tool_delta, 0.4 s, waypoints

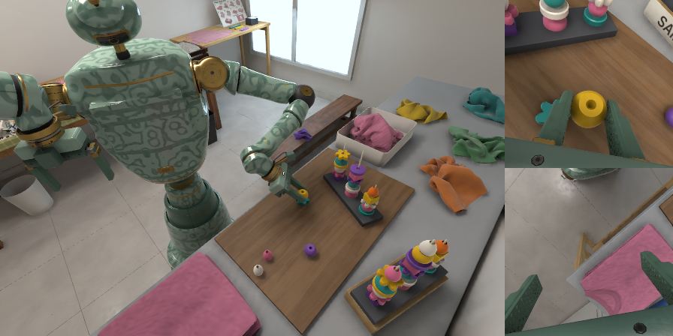R -427 364 386, 0 100 0, 98 0 22, 110. L 113 633 532, 72 67 -16, -20 -1 -98, 35. Base. Camera 733, -6 68 73, 100 9 0

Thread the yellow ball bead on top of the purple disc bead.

R500500500 L589469495504500496490 B500500500
